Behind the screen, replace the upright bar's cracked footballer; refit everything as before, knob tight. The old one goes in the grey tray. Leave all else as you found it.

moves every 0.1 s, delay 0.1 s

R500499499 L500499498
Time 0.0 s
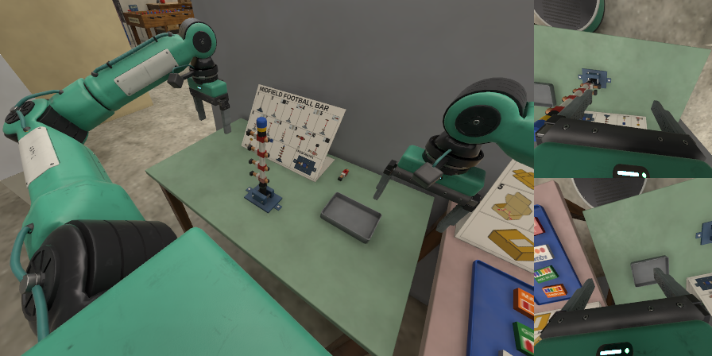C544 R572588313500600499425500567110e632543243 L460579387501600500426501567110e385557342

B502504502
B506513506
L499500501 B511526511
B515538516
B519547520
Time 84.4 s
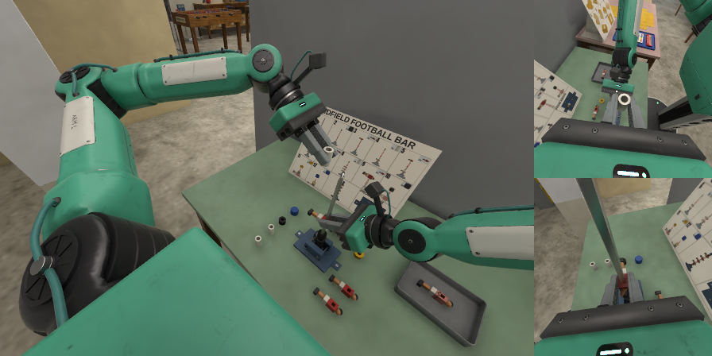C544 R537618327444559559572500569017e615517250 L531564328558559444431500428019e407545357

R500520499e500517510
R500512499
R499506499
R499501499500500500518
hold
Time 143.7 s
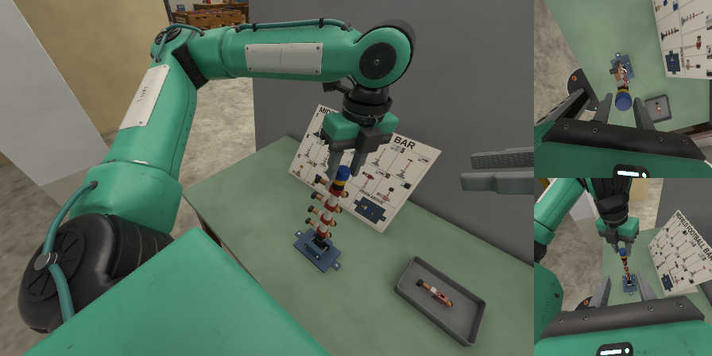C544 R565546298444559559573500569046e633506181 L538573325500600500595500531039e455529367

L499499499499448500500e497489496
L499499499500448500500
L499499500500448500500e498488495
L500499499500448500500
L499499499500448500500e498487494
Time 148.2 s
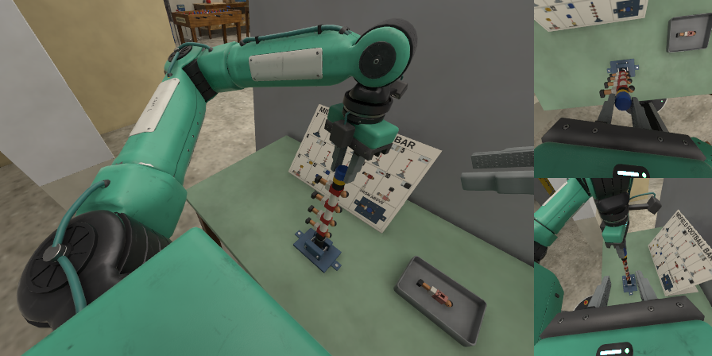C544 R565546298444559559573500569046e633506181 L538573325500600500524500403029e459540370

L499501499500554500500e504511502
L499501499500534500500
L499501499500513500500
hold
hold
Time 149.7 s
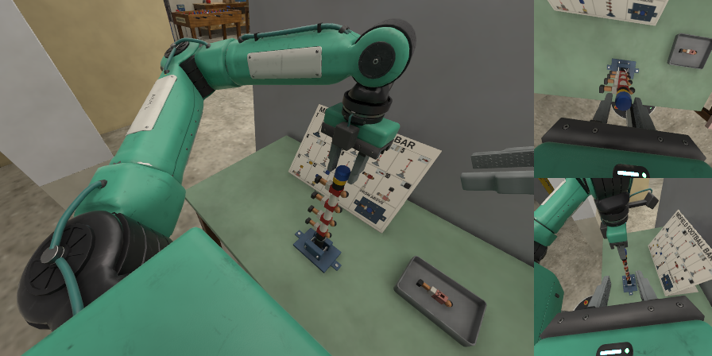C544 R565546298444559559573500569046e633506181 L538573326500600500571500430039e457536369

L499499499500444500500
L499499499500445500500e496487496
L499500499500444500500
L500499500500444500500e497487496
L500499499500445500500
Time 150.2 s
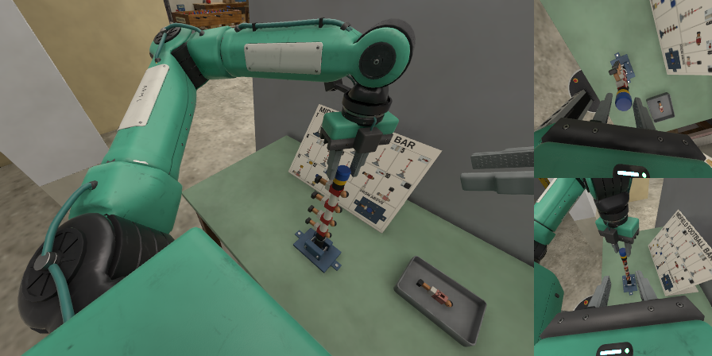C544 R565546298444559559573500569046e633506181 L538573325500600500596500527039e455529367

L499499499500445500500e498487495
L499499499500445500500
L499499499500445500500e497487495
L499499499499444500500
L499499499499444500500e498486494
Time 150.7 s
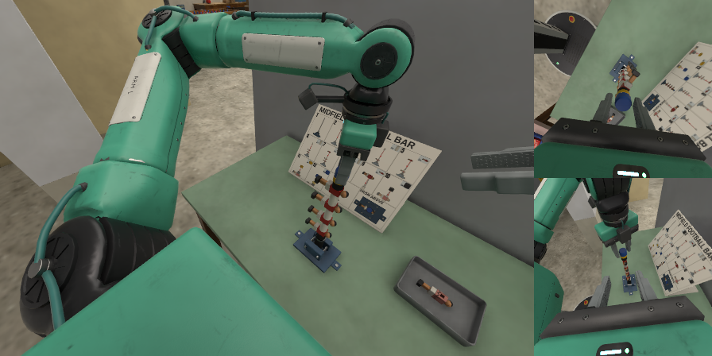C544 R565546298444559559573500569046e633506181 L538573325500600500515500599039e453521364

L499499500500445500500
L499499500500445500500e499485492
L499499499500445500500
L500499499500445500500e499485492
L500499499500444500500
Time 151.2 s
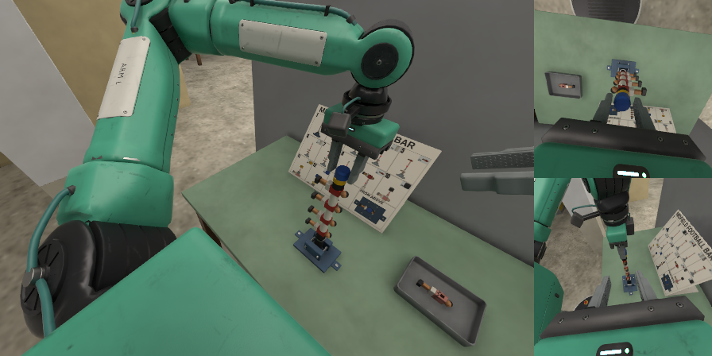C544 R565546298444559559573500569046e633506181 L538573326500600500422500563039e452512360

L499499499500444500500e499484491
L499499499500445500500
L499499499500444500500e499483489
L499499499500444500500
L499499499500448500482e500483488
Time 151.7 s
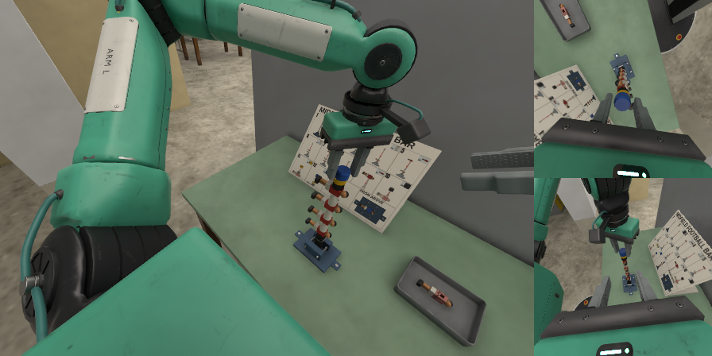C544 R565546298444559559573500569046e633506181 L538573326500600500407500464039e451503354

L499500499500468500500
L499501500500493500500
L499501499500522500500
L499501499500544500500e502516512
L499501499500555500500
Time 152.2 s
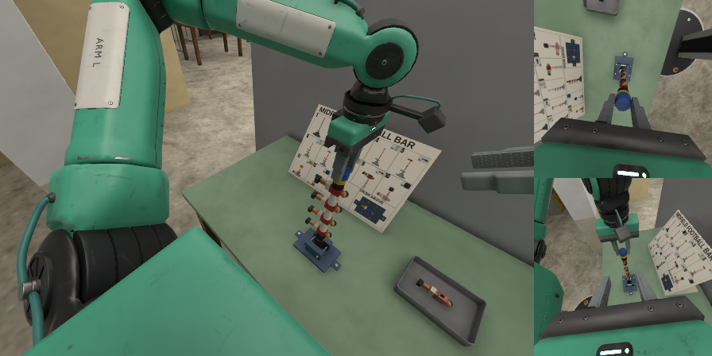C544 R565546298444559559573500569046e633506181 L538573326500600500414500449029e451503354

L499501499500557500490e502519513
L499501499499557500500
L498501499499557500500e502519511
L498501499500557500500
L498501499500557500500
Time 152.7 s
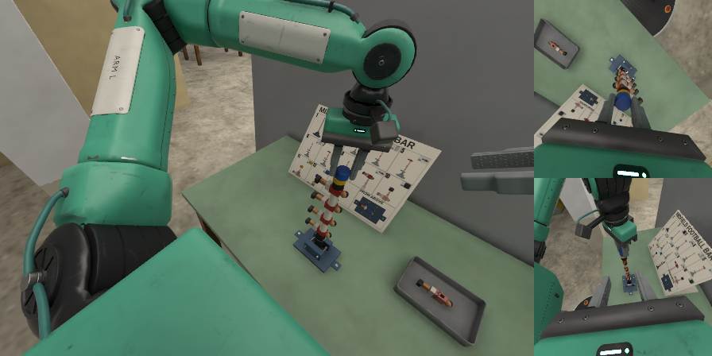C544 R565546298444559559573500569046e633506181 L538573326500600500412500548029e452513360

L498501499500557500500e503517509
L498501499500557500500
L498501499500557500500e503516508
L498501499500557500500
L498501499500558500500e503516507
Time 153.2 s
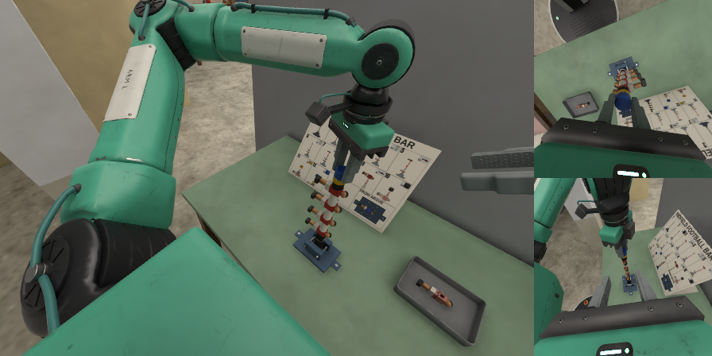C544 R565546298444559559573500569046e633506181 L538573326500600500487500599029e453519363

L498501499500557500500
L498501499500557500500e504516506
L498501499500557500500
L498501499500557500500e504515505
L498501499500557500500
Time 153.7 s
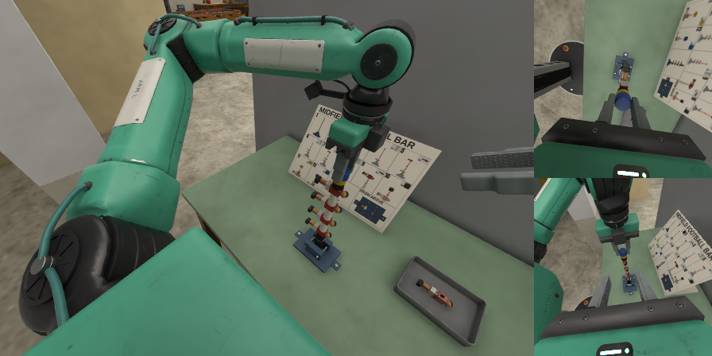C544 R565546298444559559573500569046e633506181 L538573325500600500585500552029e455528367

L498501499500557500500e504513504
L498501499500558500500
L498501499500558500500
L499501499500557500500e504514504
L499501499500557500500
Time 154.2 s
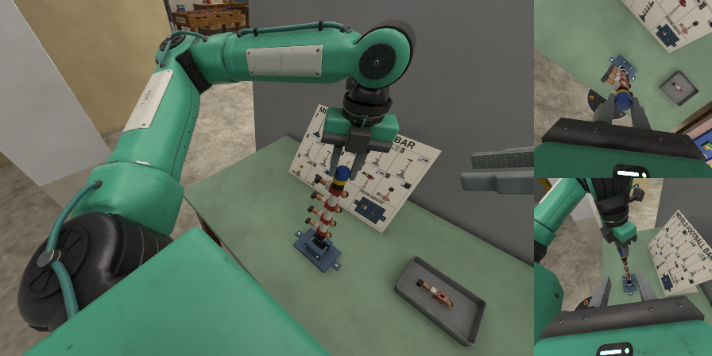C544 R565546298444559559573500569046e633506181 L538573325500600500588500452029e457535368

L499501499500557500500
L499500499500557500500e503514504
L499500499500557500500
L499501499500557500500
L499501499500554500500e505513502
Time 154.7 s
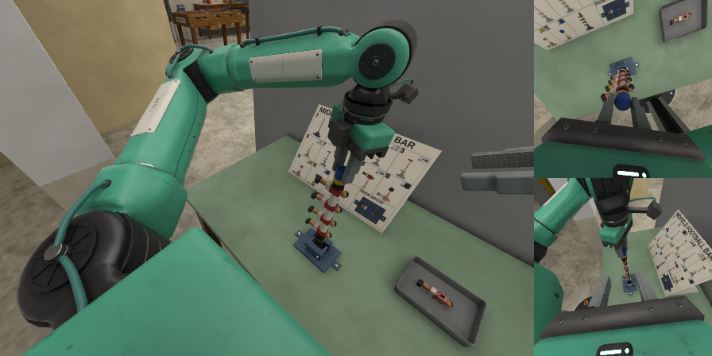C544 R565546298444559559573500569046e633506181 L538573325500600500514500401029e459540370

L499499499500484500500
hold
hold
hold
hold
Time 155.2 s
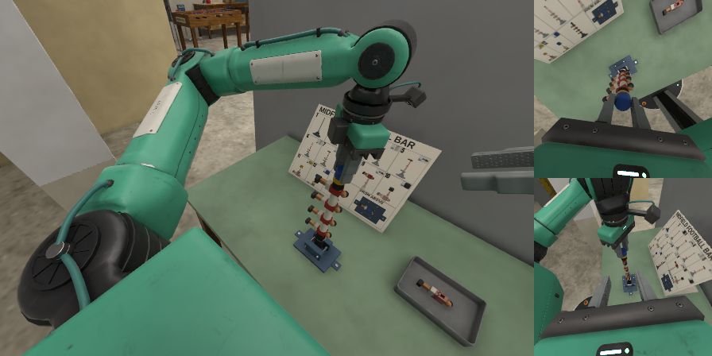C544 R565546298444559559573500569046e633506181 L538573325500600500507500400029e459541370

L499498499500499500522
L499496499
L500490499
L499484500
L498475501e498482496
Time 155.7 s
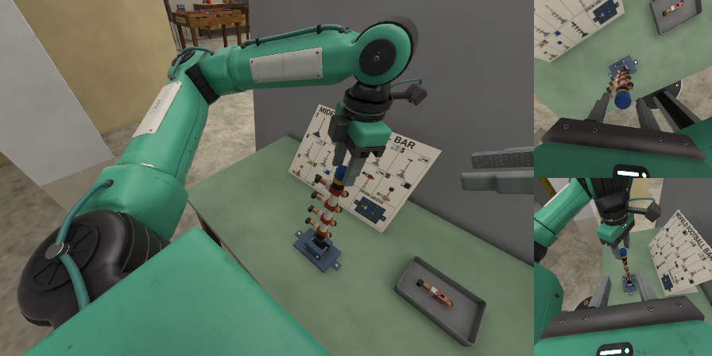C544 R565546298444559559573500569046e633506181 L538570325500600500508500400051e460539369

L496469504500498499500e492472493
L490472509501494498500e482479495
L483479516501491496500e474492497
L477486524501488495500e465502499
L473490529502486495500e461505498
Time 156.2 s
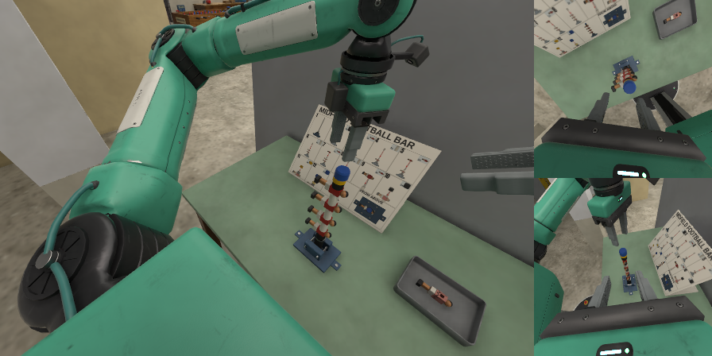C544 R565546298444559559573500569046e633506181 L534558330503600501516501401051e452531368

L473492530502486495500
L475492527502487495500
L481493519501490496500
L488496512501493497500
L494498505
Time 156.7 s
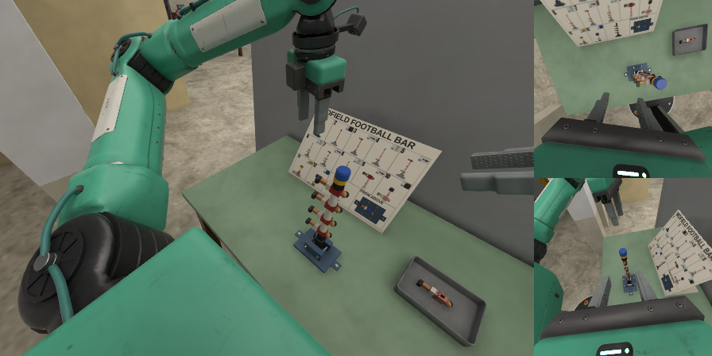C544 R565546298444559559573500569046e633506181 L521554345512599505540500408051e431536365

L498499501
hold
hold
hold
hold
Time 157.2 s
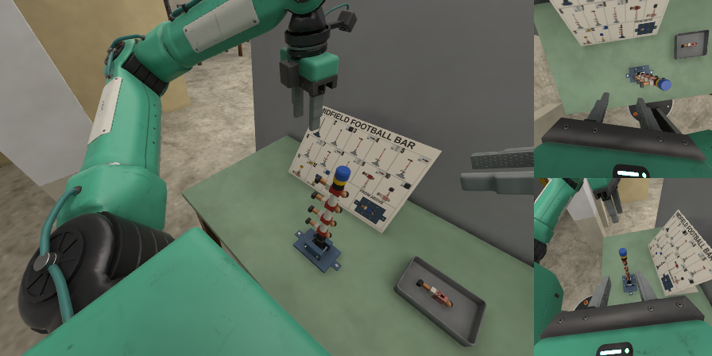C544 R565546298444559559573500569046e633506181 L520554346513599506541500409051e430536365

hold
hold
hold
hold
hold
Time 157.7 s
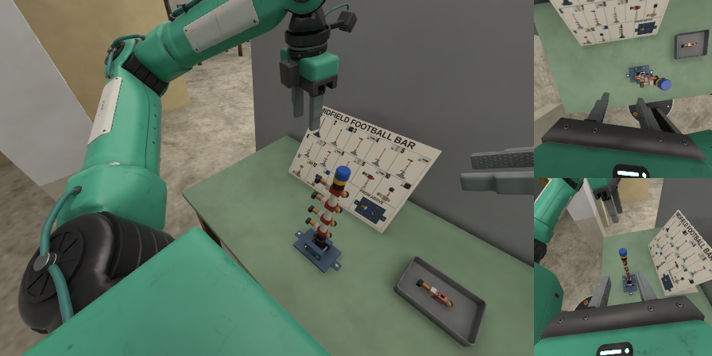C544 R565546298444559559573500569046e633506181 L520554346513599506541500409051e431536365

done
